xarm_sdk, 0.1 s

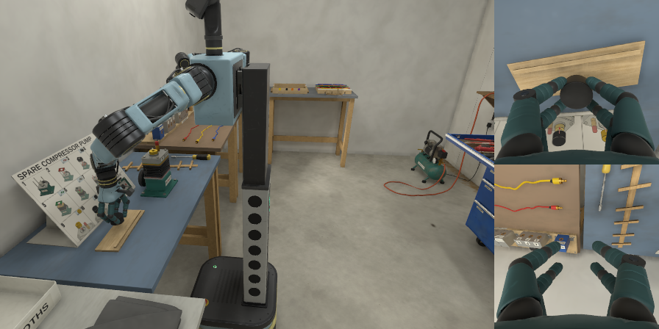R 369 -409 326, 32 -19 -93, 2 98 -19, 44, tips 19 -30 131, 19 30 131, -19 30 131, -19 -30 131. L 376 295 56, 0 0 -100, 10 100 0, 25, tips 19 20 130, 19 -21 130, -19 -21 130, -19 21 130. Base. Camera -204 1111 667, 11 -90 -42, -99 -12 0
right.set_servo_cartesian([369.5, -409.3, 326.2, -168.4, 18.7, -177.6])
right.set_gripper_position(332)
right.move_thumb(18.8, -29.9, 130.7)
right.move_index(18.6, 29.9, 131.2)
right.move_middle(-18.6, 29.6, 131.0)
right.move_ring(-18.6, -30.2, 131.1)
left.set_servo_cartesian([375.6, 294.7, 55.9, 180.0, -0.1, 174.4])
left.set_gripper_position(193)
left.move_thumb(19.3, 20.2, 129.6)
left.move_index(18.6, -21.4, 130.4)
left.move_middle(-18.6, -20.8, 130.1)
left.move_ring(-18.6, 20.6, 130.1)
base.move(0.0, 0.0, 0.0)

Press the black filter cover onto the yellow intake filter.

right.set_servo_cartesian([369.2, -409.4, 326.2, -168.4, 18.7, -177.6])
right.set_gripper_position(334)
right.move_thumb(18.8, -30.5, 130.7)
right.move_index(18.6, 30.2, 131.2)
right.move_middle(-18.6, 29.8, 131.0)
right.move_ring(-18.6, -30.3, 131.1)
left.set_servo_cartesian([374.5, 285.5, 69.2, 180.0, -0.2, 172.1])
left.set_gripper_position(81)
left.move_thumb(18.9, 1.7, 122.8)
left.move_index(18.6, 9.3, 115.9)
left.move_middle(-18.6, 8.6, 115.9)
left.move_ring(-18.6, -8.6, 116.0)
base.move(0.1, -0.1, 0.0)
